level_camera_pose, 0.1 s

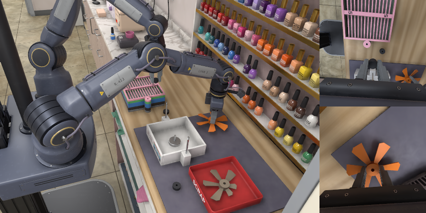R 248 709 851, 0 100 0, -18 0 -98, 31. L 1 574 932, 0 100 0, 95 0 33, 21. Base. Camera 755, 2 61 79, 100 -3 0
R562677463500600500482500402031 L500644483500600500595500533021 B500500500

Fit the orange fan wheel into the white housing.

R562667463500600500482500402000 L500644483500600500595500533000
